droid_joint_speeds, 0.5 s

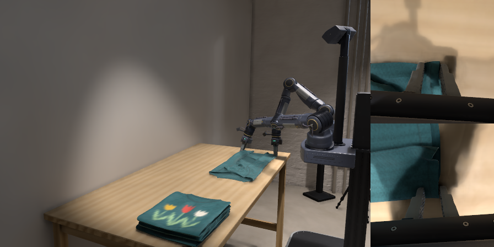R joints 8 51 3 116 -56 22 47, 385 -184 15, -3 8 -100, 0 -100 -8, 25. L joints -32 109 29 4 -62 68 43, 640 -174 17, 31 7 -95, 0 -100 -7, 26. Torso joints 586. Base. Camera -118 2117 604, 48 -87 -16, -88 -48 0

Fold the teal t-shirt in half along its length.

[-0.05, -0.01, -0.01, 0.01, 0.00, 0.00, 0.05, 0.86, 0.05, -0.13, -0.15, 0.26, 0.09, -0.07, 0.11, 0.86, -0.004, 0.000, 0.000, 0.000]
